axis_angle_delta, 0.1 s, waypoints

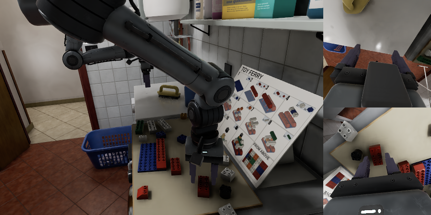R 369 -454 53, -1 1 -100, -93 36 1, 45. L 293 260 137, 0 0 -100, 0 -100 0, 94. Base. Camera 205 -878 474, 13 91 -40, 98 -17 -7

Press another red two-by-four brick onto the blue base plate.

right position: 0.1 0.0 0.0; rotation: -0.34 -0.21 0.92 0.5
left position: 0.1 0.0 0.0
base: 0.0 0.0 0.0
